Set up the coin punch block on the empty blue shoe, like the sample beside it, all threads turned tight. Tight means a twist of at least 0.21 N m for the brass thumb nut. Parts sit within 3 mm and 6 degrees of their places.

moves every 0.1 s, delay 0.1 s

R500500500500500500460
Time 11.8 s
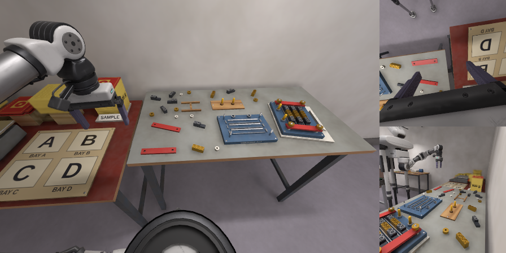C545 R436578333500600500401500486110e416539246

R508500502500498500460
R520500505500496500460e497506513
R537502510500491500460e498505523
R552506514500485500460
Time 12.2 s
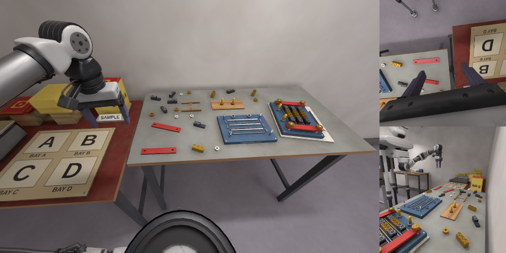C545 R444578335500600500402500479071e416541251

R562509517500481500463e508488535
R565511517500478500500e509494543
R565516518500476500500e507505550
R564521518500474499500e510508553
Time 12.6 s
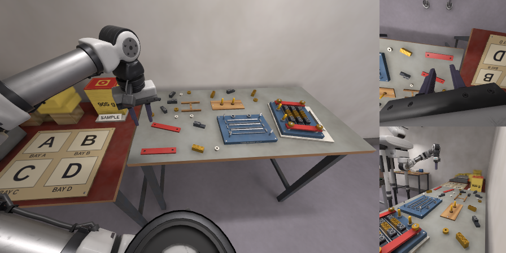C545 R470582342500600500412500452034e419538268

R562526517500474499500e512512554
R559530516501473500500e516511552
R556537515501474500500e517519552
R551543514501475499500e519518547
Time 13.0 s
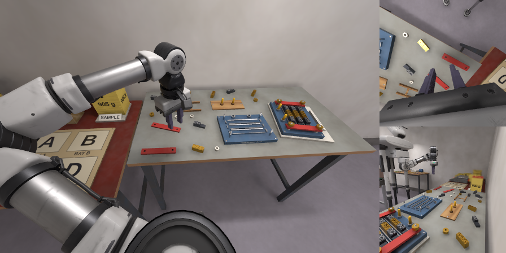C545 R491593348499600500432499426034e423541285

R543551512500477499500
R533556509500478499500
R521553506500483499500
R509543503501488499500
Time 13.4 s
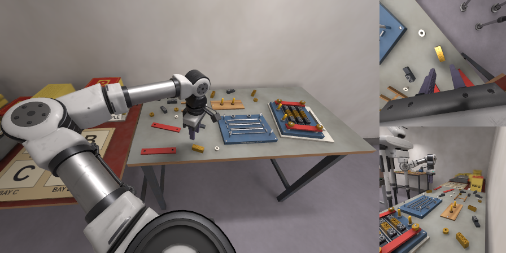C545 R509616353500600499460499408034e432550304

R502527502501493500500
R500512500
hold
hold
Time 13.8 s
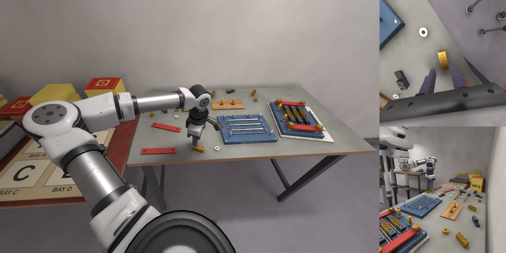C545 R509624353500600500466500406034e432552306

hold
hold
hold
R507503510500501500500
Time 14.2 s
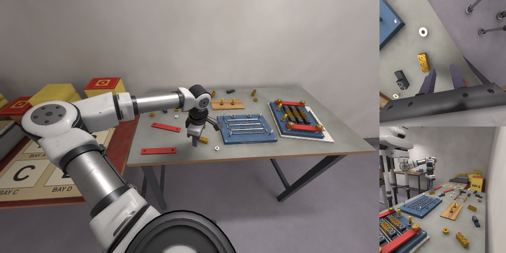C545 R509623353500600500466500406034e432552305

R513507518500503500500
R516509521500504500500
R513509518500504500500
R511508514500503500500
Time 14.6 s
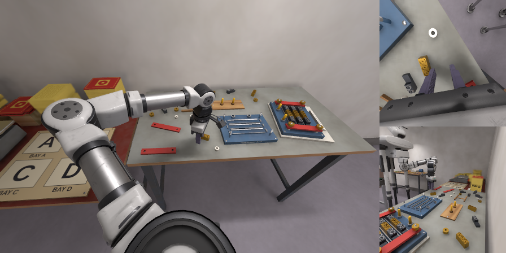C545 R514626359500600500462500407034e436554311

R508508511500503500500
R506508508500503500500
R503509505500503499500
R502511502
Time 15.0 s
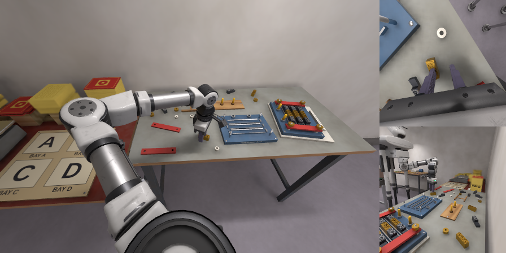C545 R517630364500600500458500409034e441557316

R500513501501501500500
R500514500500501500480
R500514500
hold
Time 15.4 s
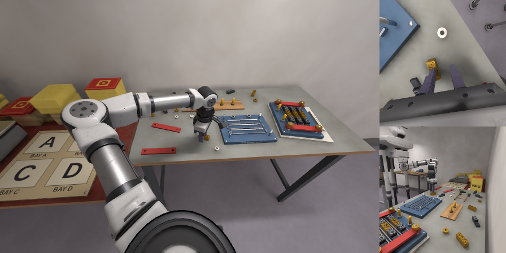C544 R517630365501600502457502410033e440558316

R500514500498500501500
hold
hold
hold
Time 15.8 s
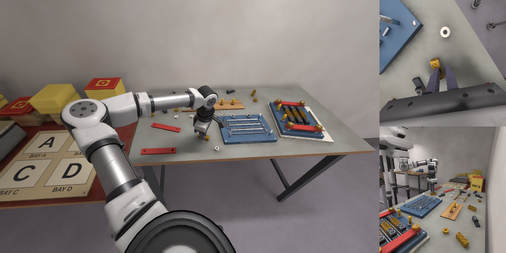C544 R518630366501600504457504410015e440558316

hold
R498514495496500501519
hold
hold
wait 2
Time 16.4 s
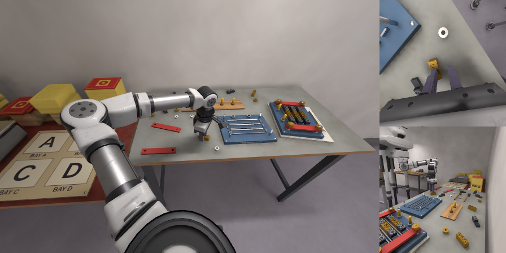C544 R517630365501600503457503410033e440558316

hold
R499508499
R499499499
R499489499
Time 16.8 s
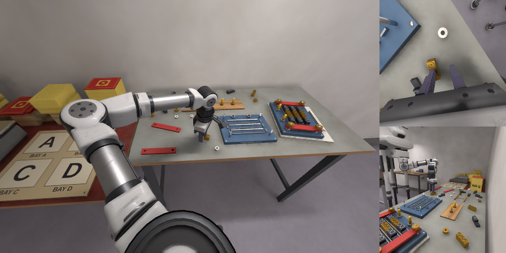C545 R517630365501600502457502410034e440558316

R500479499
R500479499
R500489499
R500498500
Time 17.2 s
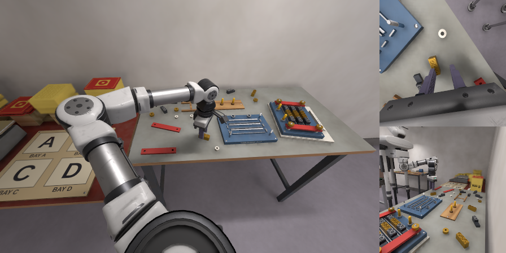C545 R517623364500600501457501410034e440555315

hold
hold
R502501505500499501500
R505501511500498501500
R507501514500497500500
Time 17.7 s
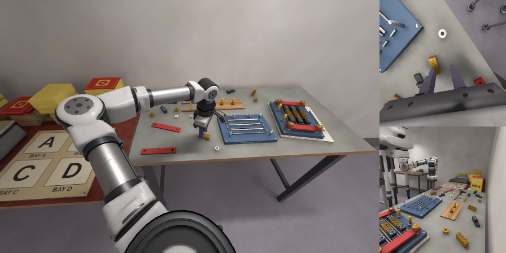C545 R518623365500600500458500409034e442554316

R506500513
R503500509500499500500
R501500504
hold
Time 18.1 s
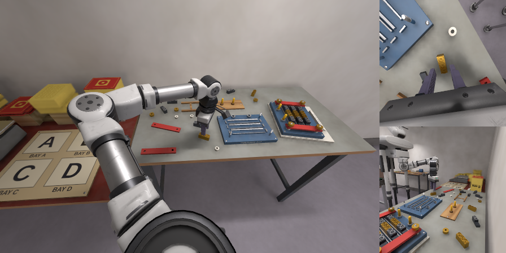C545 R520623370500600500460500408034e445555318

hold
R500513500
R500526500
R500528499
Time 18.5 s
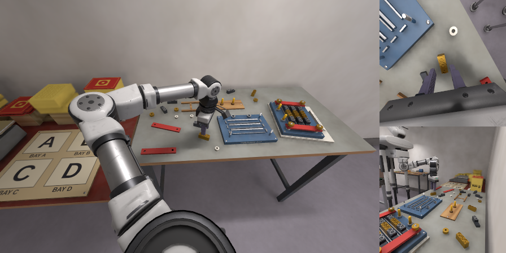C545 R520625370500600500460500408034e445556319

R501520500
R500510500
hold
hold
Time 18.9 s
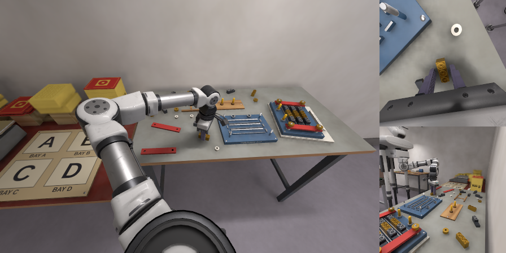C545 R520634370499600500460500408034e445560320

R500500500500499500479
hold
hold
hold
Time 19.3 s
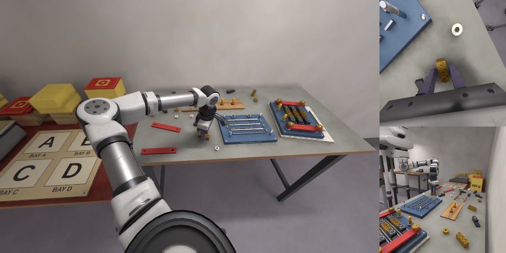C545 R520634370499600500461500408019e445560320

hold
hold
R500500500500500500492
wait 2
R500488500
R501474500
R510457503500497500500
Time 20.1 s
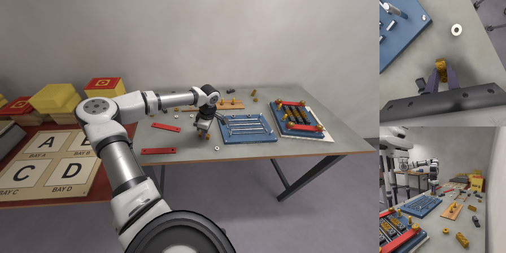C545 R520629370500600500461500408019e445557319

R521450506500493500500
R539458512500490500500
R553475517500488500500
R563490520500486500500
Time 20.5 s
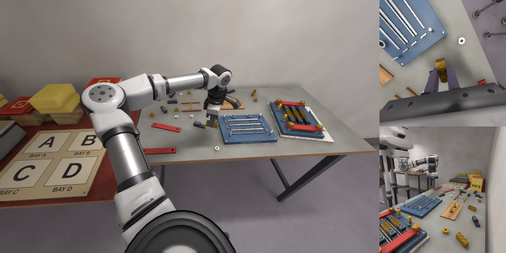C545 R534613374500600500473500404019e457550325

R565496521500485500500
R565499520500485500500
R565500521501485500500
R564501521501486500500
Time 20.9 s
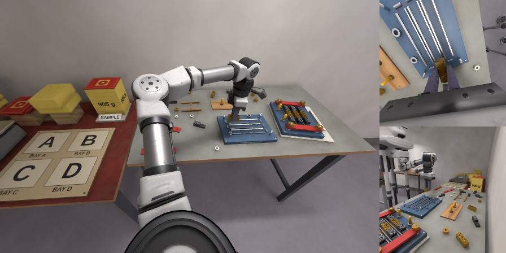C545 R560612382499600499494499400019e483551335

R561501520501488500500
R545507515500492500500
R528512509501495499500
R511511505
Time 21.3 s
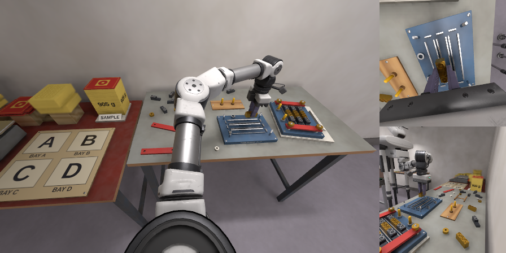C545 R579615388499600499506500400019e504556337

hold
R500500501500500500500
hold
hold
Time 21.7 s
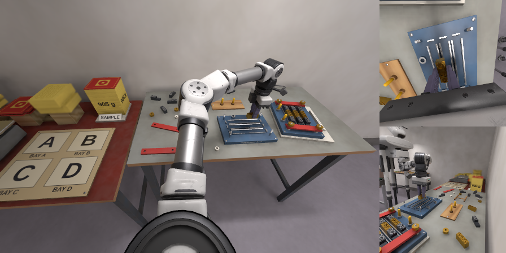C545 R580616389500600500507500400019e505557337

hold
hold
R494500487
R489501474500501500500
R486500466
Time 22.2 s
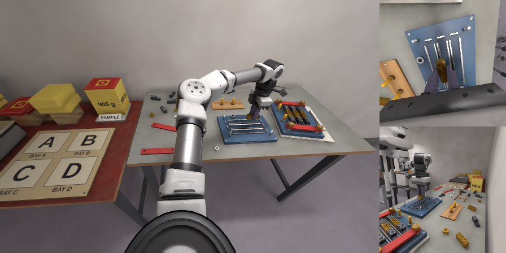C545 R579616386500600500507500400019e503556337

R487500468500501500500
R491501479
hold
hold
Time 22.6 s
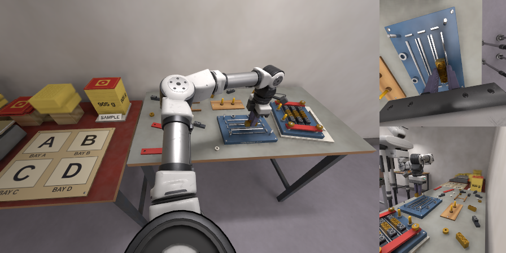C545 R575617375500600501506501400019e492553336

hold
hold
R501507500
R501514500
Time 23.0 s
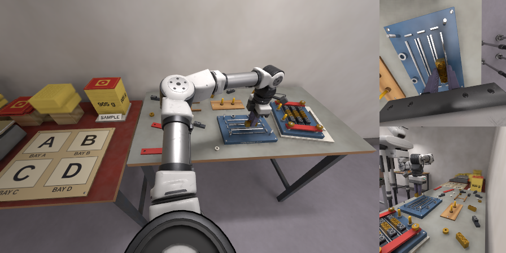C545 R575618375500600500506500400019e492553336

R501517500
R500515500
R500514500
R500513500
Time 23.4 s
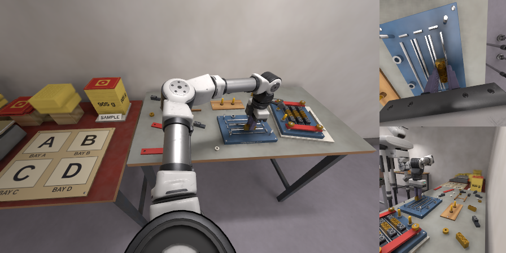C545 R575625375500600500506500400019e492557337

R500511500
R500509500
R500506500
hold
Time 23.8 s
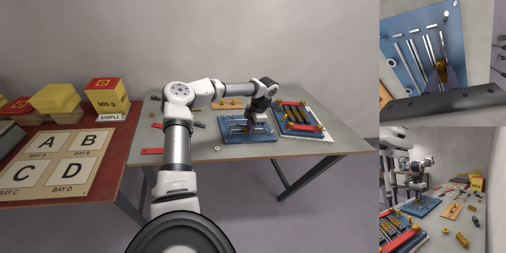C545 R575629375500600500506500400019e493559338

hold
R500500500500500500510
R500500500500500500508
hold
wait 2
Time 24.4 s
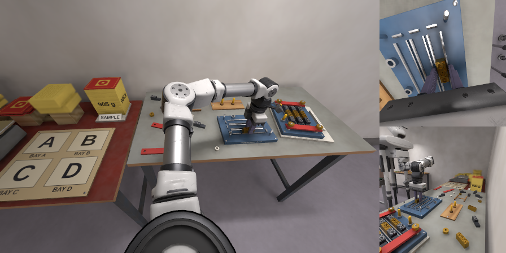C545 R575629375500600500506500400029e493559338

hold
hold
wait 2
R500488500
R497475500500501500507
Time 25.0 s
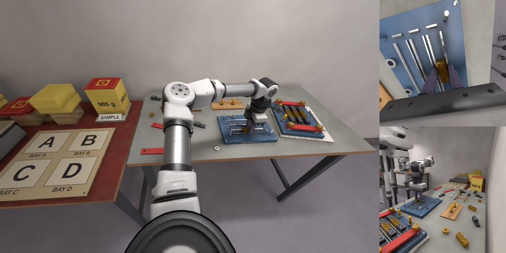C545 R575628375500600500506500400027e493559338

R484466504500503500500
R467468509500505500500
R449479513500508500500
R439491516500511500500
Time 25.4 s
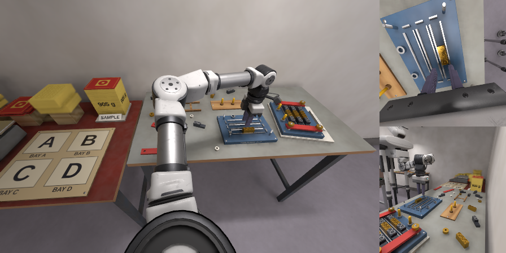C545 R563615378500600500499500400034e483552335

R434499517500512500500
R434501517500512500500
R434501516500512500500
R435502517500512500500
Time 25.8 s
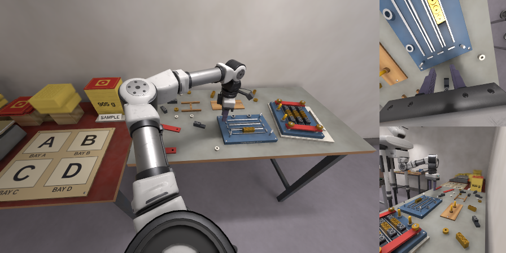C545 R540615384500600501484501401034e468553331

R438510516500512500500
R445519514500510501500
R463527510500507501500
R481527506500505500500
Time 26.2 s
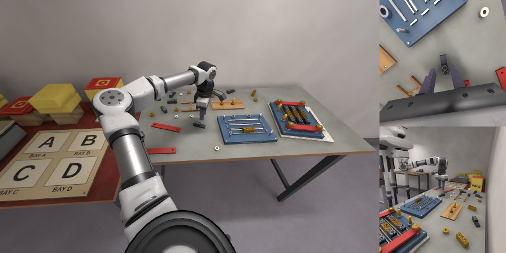C545 R515622391500600500468500405034e452558324

R494518502
hold
hold
hold
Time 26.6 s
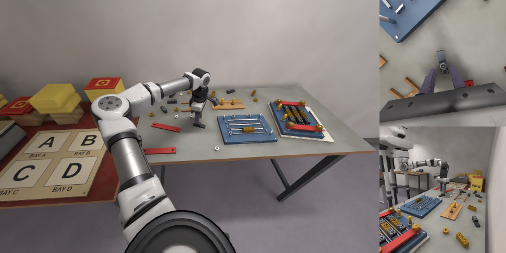C545 R513626391500600500466500406034e451560324

R500508499
R499516499
R499520499
R500516500
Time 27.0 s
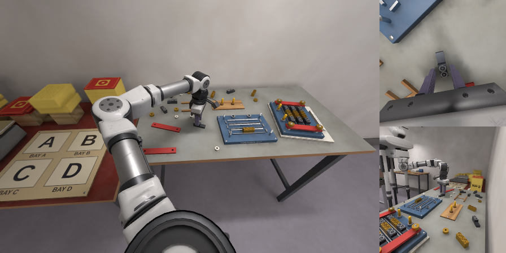C545 R513630391500600500466500406034e451561324

R501509500
hold
hold
R500500500500500500479
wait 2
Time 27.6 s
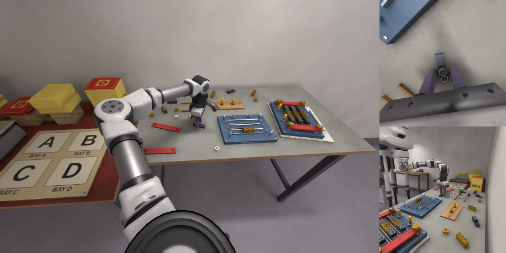C545 R513634391500600500466500406034e451564325

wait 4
R500500500500500500492
hold
hold
R500488500
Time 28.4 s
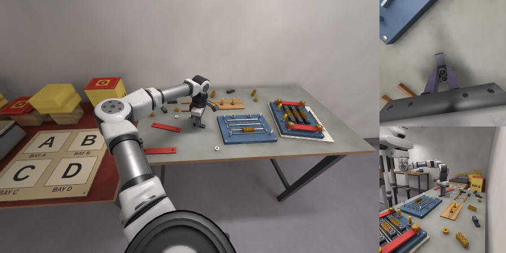C545 R513634391500600500466500406019e451564325

R501474500
R509457498500498500500
R521449495500495500500
R540458491500493501500
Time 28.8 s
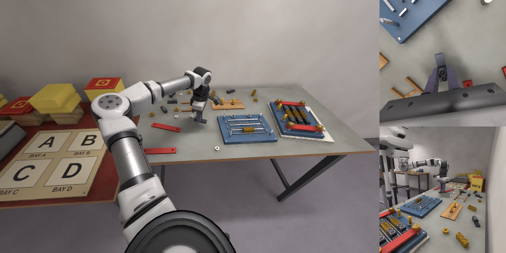C545 R517619390500600500469500405019e453556324

R555474489500491501500
R565489488500490500500
R566496487500490499500
R566499486500490499500
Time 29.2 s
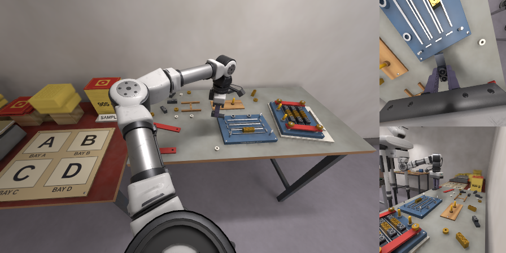C545 R541612385500600500482500402019e468552330

R566500487500489500500
R567500487500489500500
R566500487500490500500
R565499487500491499500
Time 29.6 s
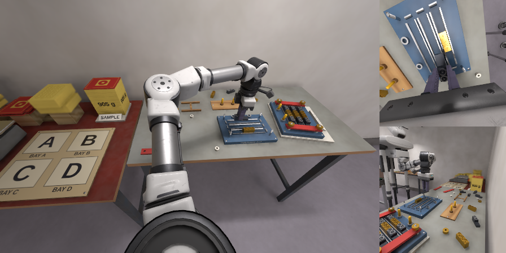C545 R565612381500600500495500400019e483552335

R561501488500492499500
R545509491500494500500
R526515495
R510512498
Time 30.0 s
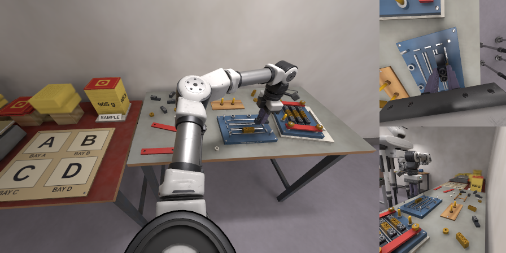C545 R586615376499600500505500400019e503553337

hold
hold
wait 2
R500500500500499500500
hold
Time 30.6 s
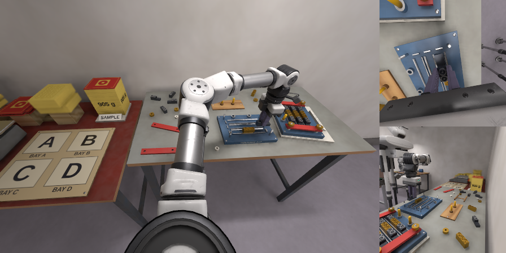C545 R588617376500600500505500400019e505555337

hold
hold
R501507501
R502514501501500499500
R501517500
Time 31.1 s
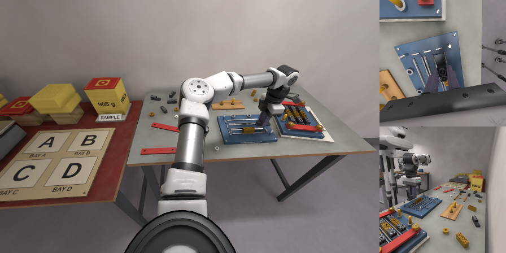C545 R588619376500600500506500400019e506557337

R500513500
R499511500
R498511500
R498512500
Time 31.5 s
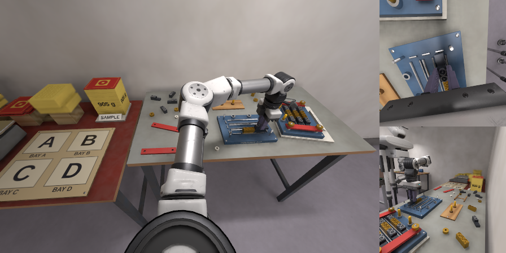C545 R588624376501600501506501400019e505559338

R499511500
R500507499
R500504500
hold
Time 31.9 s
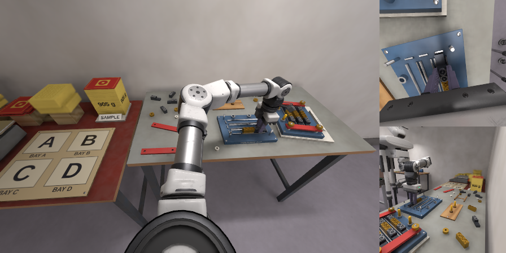C545 R588628376501600501506501400019e504561338

hold
R500500500500500500510
R500500500500500500508
hold
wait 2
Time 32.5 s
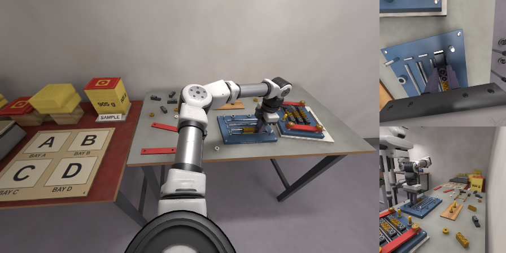C545 R588628376500600501506501400026e505561338

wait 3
R500489500
R498476499500499500507
R486466494500491500500
R471467487500481500500
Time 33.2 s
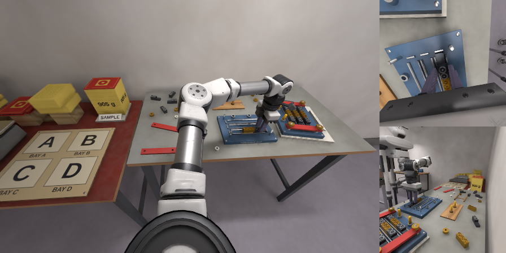C545 R587624376501600501507501400027e504558338

R455478480499471500500
R445492475499465500500e443474487
R439500473499459500500e437485485
R438501472499457501500e437493483
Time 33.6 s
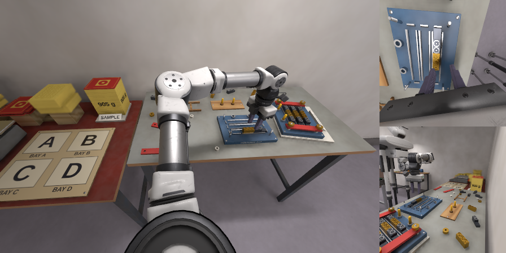C545 R569615368501600501547501412034e480547333

R439501472499456500500e437504481
R440502473499457500500e439503476
R444511475499461500500e447502474
R451520478499467501500e458500476
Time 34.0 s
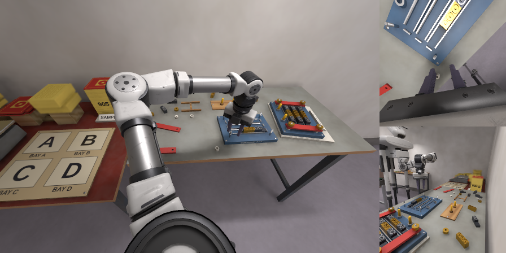C545 R544615357501600501589500454034e456547323

R469527485499478501500
R486527494499488500500
R497518498500495500500
R499507500
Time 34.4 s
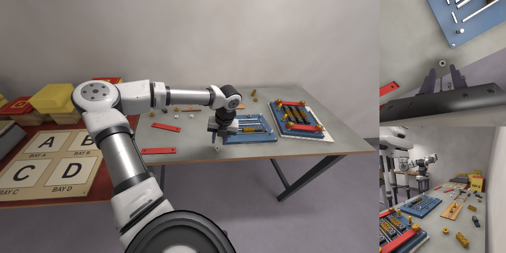C545 R533626352500600500598500480034e449549320

R500500500500500500500
hold
hold
R501509501
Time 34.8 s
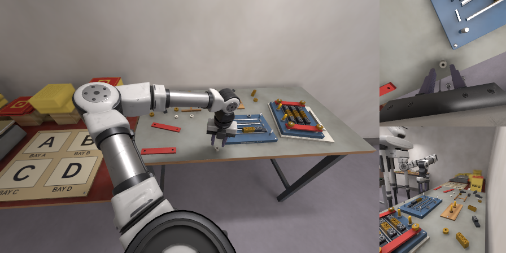C545 R533626352500600500598500481034e449549320

R502518501
R501524501
R501522500
R500514500
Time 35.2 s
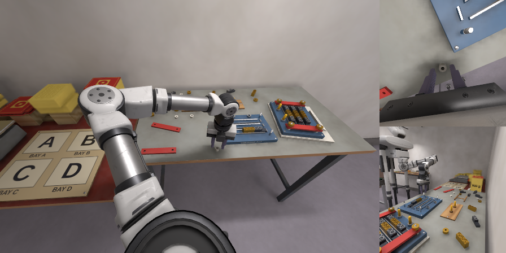C545 R533632352500600500598500481034e450552321

hold
hold
R500500500500500500479
hold
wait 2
